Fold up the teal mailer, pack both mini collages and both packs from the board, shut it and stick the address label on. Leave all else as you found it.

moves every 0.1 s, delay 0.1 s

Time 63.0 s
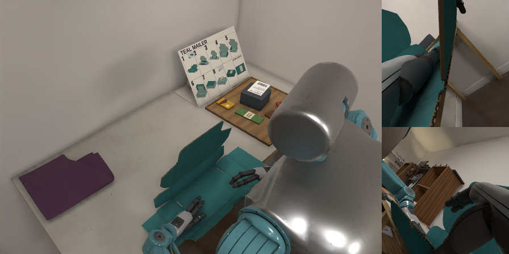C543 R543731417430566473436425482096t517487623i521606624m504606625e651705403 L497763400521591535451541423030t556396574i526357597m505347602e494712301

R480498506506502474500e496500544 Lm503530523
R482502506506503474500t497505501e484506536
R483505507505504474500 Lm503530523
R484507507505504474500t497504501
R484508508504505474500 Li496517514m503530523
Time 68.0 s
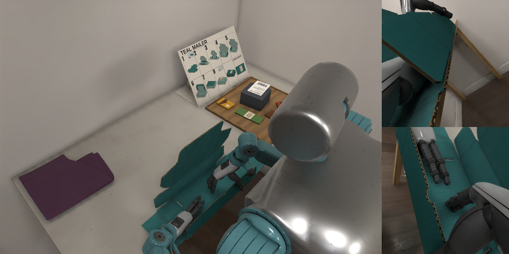C543 R533742426523596488404525510096t516493624i521606624m505606625e610718424 L497763399520592534451540423028t556396574i526358599m504348604e494712301

Rt499500500m500506500 L498483496i497516513
L496476494490500503500i498512508m502524516
L484481485486496494500i499504502m501520512
Rt499503501m499507500 L471488475482491484500i502489491m500506504
L463492469480489478500i503487490m499498499
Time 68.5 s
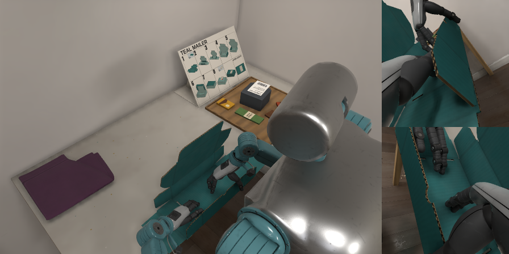C543 R533742426523596487404525510096t516492623i521606624m505605625e610718424 L491753393527595518458528414010t556396574i524370608m507373622e486707298

Rm499508500 L461492469480488476500i503487489m499494497
R503511499t499502500 L461490471481488476500m498487491
L460488474482488477500m499481485
L458489480483489479500m499482485
Rt499503501 L459491487484491481500m500488489
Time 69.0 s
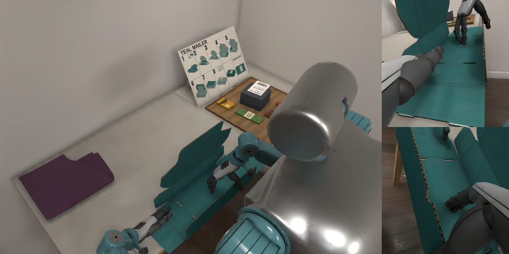C543 R533742426523596488404524510096t516494624i521606624m504605626e611718424 L472747378562579499486509401027t556396574i527357597m505352607e476700299

Rt498500500 L473495494490495488500
Rm499509499
hold
hold
hold
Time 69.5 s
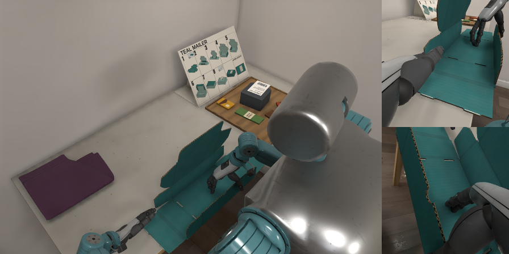C543 R533742426523597488403524510096t516493624i521606624m504606626e611718424 L466745376570572495491502400030t556396574i527357597m505347602e473698303

Rm500509499
Rm500510499 L499501501
Rt499500500 L498502502
L498503502
hold
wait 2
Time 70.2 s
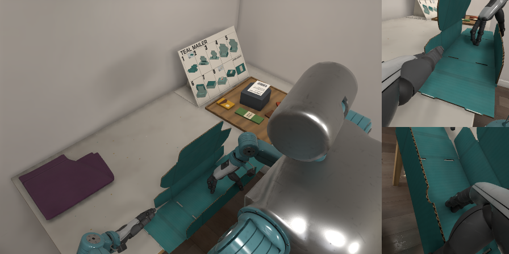C543 R533742426523597488404524510096t516493624i521606624m504606625e611718424 L465745377570572495491502400030t556396574i527357597m505347602e473698304

Rm499511498
L499501501
L490504512501501499500
L478508525502503498500
L481508535503507497500
L503506537501512498500
L520503525500513500500
